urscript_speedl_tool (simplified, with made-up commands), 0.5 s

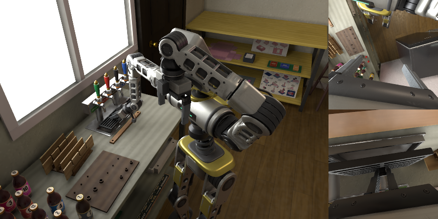R -349 1051 1361, -79 58 21, -26 0 -97, 19. L 19 481 651, 0 100 0, 57 0 -82, 110. Base. Camera 1124, -1 59 81, 100 1 0

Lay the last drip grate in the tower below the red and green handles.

right: speedl(in_tool([0.005, -0.009, 0.033, 0.00, 0.00, 0.00]), a=5)
right: rq_move(255)
left: speedl(in_tool([0.000, 0.000, 0.000, 0.00, 0.00, 0.00]), a=5)
left: rq_move(0)
set_base([0.000, 0.000, 0.000])
